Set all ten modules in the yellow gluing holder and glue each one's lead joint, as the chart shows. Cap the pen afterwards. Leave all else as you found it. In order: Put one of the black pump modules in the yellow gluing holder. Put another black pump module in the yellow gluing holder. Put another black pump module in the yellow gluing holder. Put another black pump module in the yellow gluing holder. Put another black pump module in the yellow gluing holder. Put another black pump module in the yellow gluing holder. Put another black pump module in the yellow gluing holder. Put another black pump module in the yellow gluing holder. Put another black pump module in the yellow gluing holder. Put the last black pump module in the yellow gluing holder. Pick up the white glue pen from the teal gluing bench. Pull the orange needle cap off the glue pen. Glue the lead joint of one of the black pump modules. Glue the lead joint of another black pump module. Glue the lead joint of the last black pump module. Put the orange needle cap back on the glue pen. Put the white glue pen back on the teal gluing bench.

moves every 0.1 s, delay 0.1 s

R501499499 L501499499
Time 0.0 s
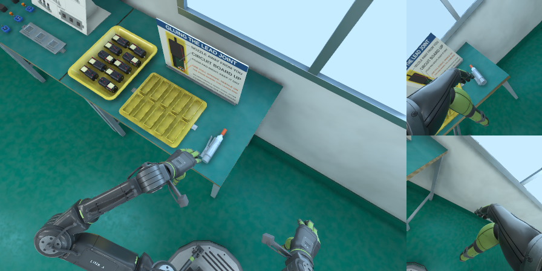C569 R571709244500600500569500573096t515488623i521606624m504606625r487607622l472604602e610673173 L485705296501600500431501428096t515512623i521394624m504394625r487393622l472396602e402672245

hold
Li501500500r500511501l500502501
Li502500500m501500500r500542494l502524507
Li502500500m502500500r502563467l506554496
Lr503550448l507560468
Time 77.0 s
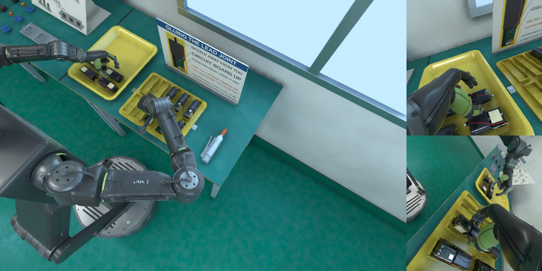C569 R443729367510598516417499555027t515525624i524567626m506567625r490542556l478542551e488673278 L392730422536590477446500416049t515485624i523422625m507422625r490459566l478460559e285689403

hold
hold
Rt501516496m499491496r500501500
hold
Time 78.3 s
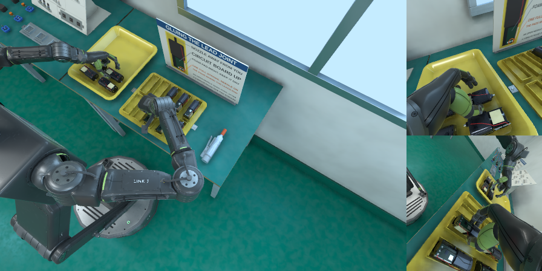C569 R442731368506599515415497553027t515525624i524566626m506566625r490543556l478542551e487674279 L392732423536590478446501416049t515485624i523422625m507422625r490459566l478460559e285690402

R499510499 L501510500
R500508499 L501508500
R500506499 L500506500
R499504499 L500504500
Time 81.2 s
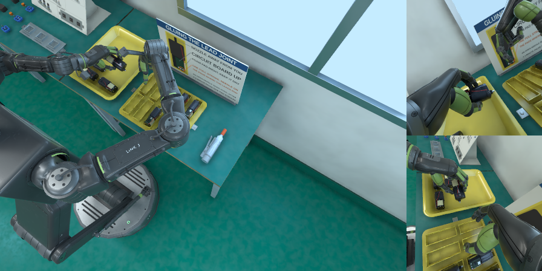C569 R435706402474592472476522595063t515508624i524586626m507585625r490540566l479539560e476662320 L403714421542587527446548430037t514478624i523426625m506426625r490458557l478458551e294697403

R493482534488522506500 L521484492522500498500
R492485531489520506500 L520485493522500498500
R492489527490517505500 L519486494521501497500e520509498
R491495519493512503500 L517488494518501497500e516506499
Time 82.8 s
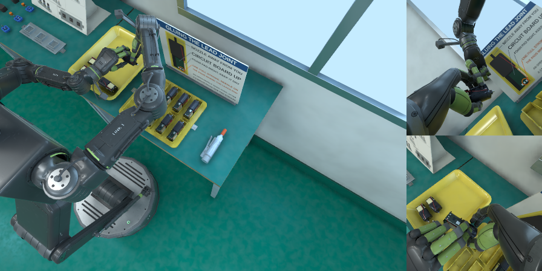C569 R423704420449579466512545588031t515523625i524569626m507568625r490540566l479539560e460658339 L418703418547559566450579465037t514478624i524426625m506426625r490457556l478458551e309705401

Rt501505499i499496499m499497499l500500499
Rt501511497i499493498m500493498r500500497l500500497
Rt501517495i499491497m500491497l501500497
Rr500500497 L500498500
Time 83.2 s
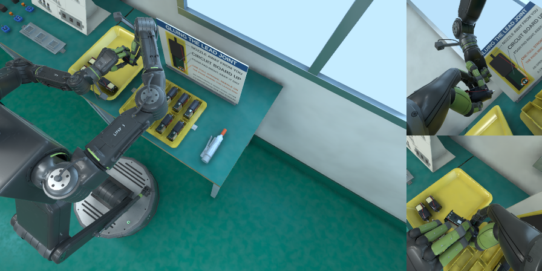C569 R423705420450580466512545588028t515524625i524567626m506567625r490540565l479539559e460659338 L418703418547559566450579465037t515479624i524427625m507427625r490457556l478458551e309705401

Rt501518495i499490497m499491497r500500497l501501497
hold
Rr500500497l500500498
Rr500500497l500500498
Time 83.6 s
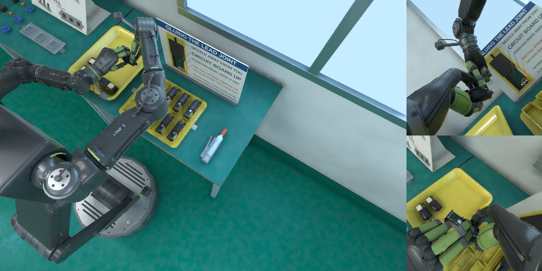C569 R423705420450580466512545588027t515525624i524567625m506567625r490540561l479540555e460659338 L418703419547559566450579465037t515479624i524427625m507427625r490457556l478458551e309705401

Lt502483496i499507498m500507498
L500498499t501494499i500502499m500502499
Rm500491497r499501498l500501498 Lt500501500i500499500m500499500
Lt500503500i500497500m500497500
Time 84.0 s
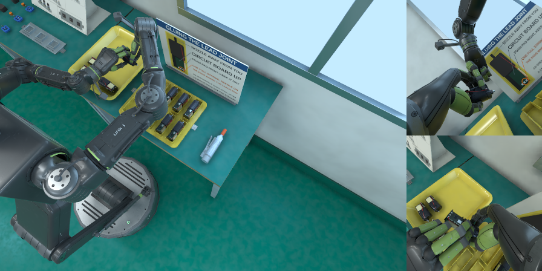C569 R423705420450580466512545588027t515525624i524567625m506567625r491540558l479540553e460659338 L417703419547559566450579465038t515480624i524427625m507427625r490457556l478458551e309705401

L499498498t500504500i500495500m500495500
R500500499r500502499l500501499 L499498497t500505500r500500503l500502504
R501500501 L498497496r500501504l500501503
R503502503 L495493491t500501500r500502507l501502505
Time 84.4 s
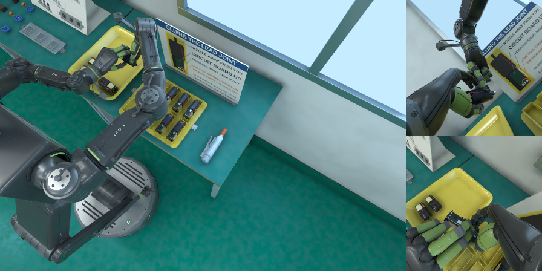C569 R423705420450580466512545588027t515525624i524567625m506567625r490542556l478541551e460659338 L417703418547558566450579465048t515485625i524422625m507422625r490458558l478459553e309705401

R505503504501499500500 L492490488l500500503
R507505500503494499500 L489492491497500500500r500499503l500500503
R509507495506489498500 L487495496494500501500r500500502l500500502
R512510492509484497500 L479502503488499502500r500500502
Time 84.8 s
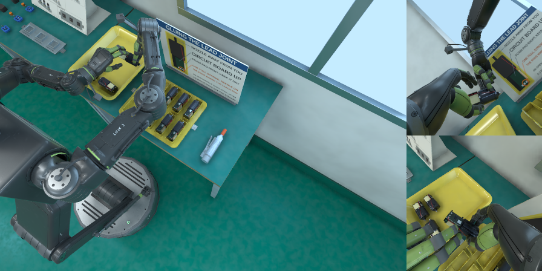C569 R425708421453581466507543590027t515525624i524567625m506567625r490542556l478542551e459660339 L413700415547561564450578463049t515485624i524421625m507421625r490459564l478460557e307705401

R514511491511480496500e511508491 L470508511483499502500l501500501e467483504
R515511490512479496500e511508490 L466513516480499502500r500501501l501500501e459477503
R515510490512479496500e510510489 L465515519479499502500e458474500
R516510489512478496500e510511489 L465516520478499503500l500501501
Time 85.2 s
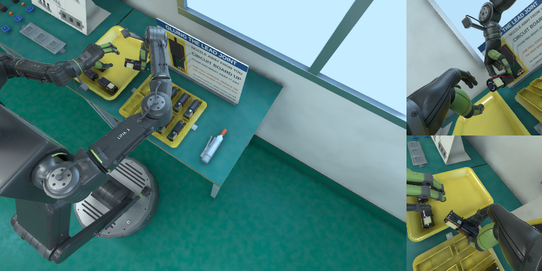C569 R432713418467589468482528594027t515525624i524567625m506567625r490542556l478542551e463664335 L401705420545576547448565444049t515485624i524421625m507421625r490460566l479460559e295699402

R516509489512478496500 L466517520477499503500
R516508488511478496500 L468516520478499502500
R516507488511478496500 L468517519478499502500
R517507487511479497500 L468518519478499503500
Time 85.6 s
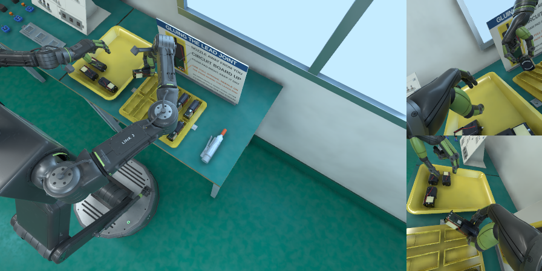C569 R439717414483595476454514588027t515525624i524567625m506567625r490542556l478542551e468668330 L386713428541589520447541426049t515485624i524421625m507421625r490460566l478461559e278687400

R516506487512479497500 L469518519478499503500
R515507488512478496500 L472520517478499503500
R514509489511478496500 L475520515479499502500
R511511490510480496500 L482519510483499501500
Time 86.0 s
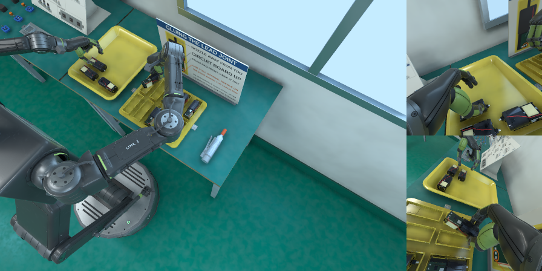C569 R446721410494599490428503570027t515525624i524567625m506567625r490542556l478542551e471673325 L373722435537592491447513416049t515485624i524421625m507421625r490460566l478461559e269677397

R508512492509484497500 L489516506489499501500
R505513495506489498500e500506497 L495513501494499501500
R503514496503494499500e499504500 L498509499
R501508497
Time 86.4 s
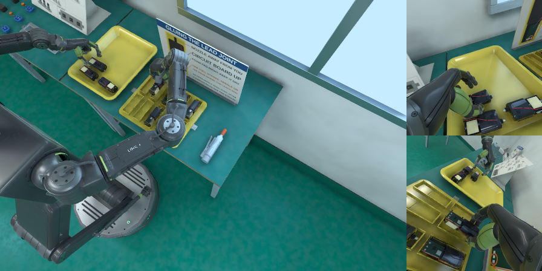C569 R450727408499600500416499554027t515525624i524567625m506567625r490542556l478542551e472676322 L369729437537590478448500415049t515485624i524421625m507421625r490460566l478461559e268676397

R501502498 L500500499
hold
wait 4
R500499498 L501498498
hold
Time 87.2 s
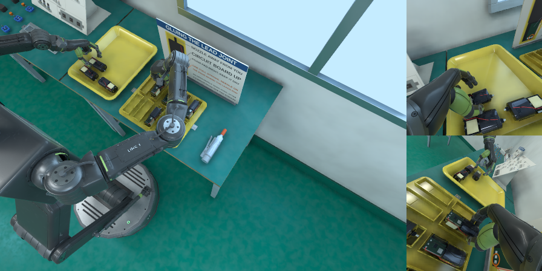C569 R450729408499600500415499553027t515525624i524567625m506567625r490542556l478542551e472677322 L369729437537590478448500415049t515485624i524421625m507421625r490460566l478461559e268677397

hold
Rt500517496
hold
R500499499502501501500 L500502500
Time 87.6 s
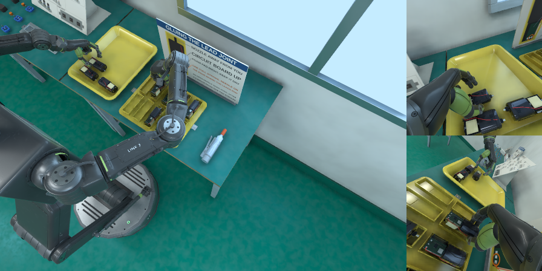C569 R450729407499600500415499553027t514525624i524566625m506567625r490542556l478542551e472677322 L369729437537590478448500415049t515485624i524421625m507421625r490460566l478461559e268677397

R501501499504503502500 L500508501
R501504498504503502500 L500512501
R500508498 L500512500
R500510499t502518495i498491498 L501510500
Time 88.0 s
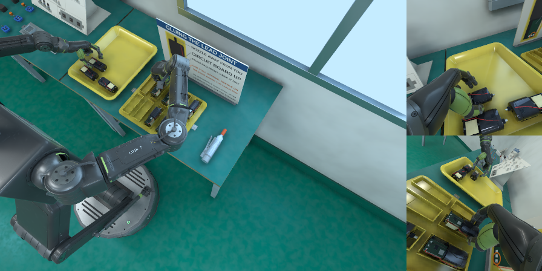C569 R450730407497600505417495555027t513524624i524566625m506567625r490542556l478542551e474679319 L369733438537590478448500415049t515485624i524421625m507421625r490460566l478461559e269678397

R500510499501500500500 L501509500
R500507499 L501508500
R500504499 L501505499
R500502499 L501502499
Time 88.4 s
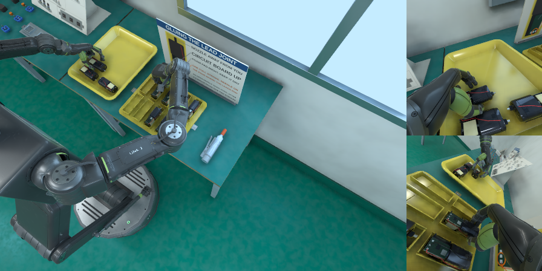C569 R450734408497600505417494556027t514525624i523566626m506567625r490542556l478542551e473681319 L370737438537590478448500415049t515485624i524421625m507421625r490460566l478461559e270680397

hold
hold
L500499499
hold
Rt501509499i499495499m500495499 Lt500490500i500510500m499510500
